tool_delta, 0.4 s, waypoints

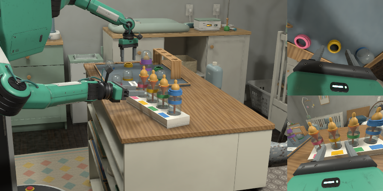R -21 454 1510, 87 14 47, 47 0 -88, 64. L -86 489 2285, -1 100 0, -79 -1 -61, 72. Base. Camera 1385, 0 30 95, 100 -1 0

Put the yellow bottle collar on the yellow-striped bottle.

R500500500500500500500 L494497503500500498500 B500500500
